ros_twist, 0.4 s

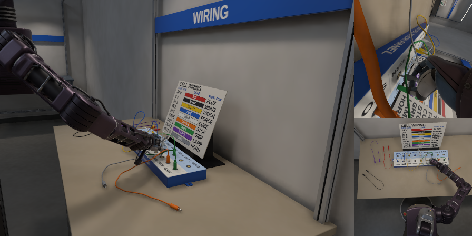R 582 -158 75, 88 2 -47, -2 100 0, 1, tips 12 28 90, 16 47 91, 5 38 53, -9 36 47, -19 36 43. Base. Camera 169 -1108 481, 43 87 -25, 90 -44 3

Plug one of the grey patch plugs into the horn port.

twist: {linear: {x: -0.005, y: -0.020, z: -0.012}, angular: {x: 0.00, y: 0.00, z: 0.00}}
gripper: {position: 0.000}
thumb: {thumb_x: 0.000, thumb_y: 0.000, thumb_z: 0.000}
index: {index_x: 0.000, index_y: 0.000, index_z: 0.000}
middle: {middle_x: 0.000, middle_y: 0.000, middle_z: 0.000}
ring: {ring_x: 0.000, ring_y: 0.000, ring_z: 0.000}
little: {little_x: 0.000, little_y: 0.000, little_z: 0.000}
cmd_vel: {linear: {x: 0.000, y: 0.000}, angular: {z: 0.000}}
